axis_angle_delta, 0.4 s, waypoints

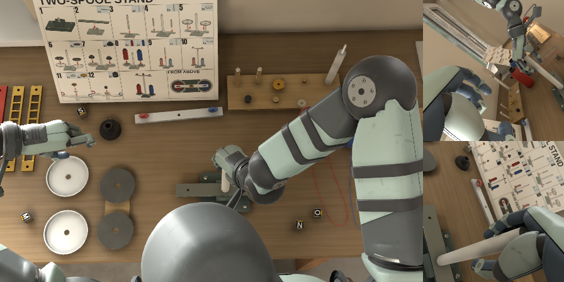R 370 -2 938, -1 -1 -100, 86 51 -2, 28, tips 12 19 105, 20 60 105, 5 60 105, -8 34 55. L 383 277 1073, 9 -41 -91, -19 89 -42, 28, tips 13 -11 90, 13 -67 91, 5 -36 62, -8 -34 55. Base. Camera 77 30 1935, 35 0 -94, -3 -100 -1

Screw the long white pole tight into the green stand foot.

right position: 0.0 0.1 0.1; rotation: 0.03 0.00 1.00 35.9; gripper: 2.9; thumb: 0.0 0.0 0.0; index: 0.0 0.0 0.0; middle: 0.0 0.0 0.0; ring: 0.0 0.0 0.1
left position: 0.0 0.1 0.0; gripper: 2.8; thumb: -0.1 0.1 0.0; index: -0.1 -0.1 0.0; middle: 0.0 -0.1 0.0; ring: 0.0 0.0 -0.1
base: 0.0 0.0 0.0
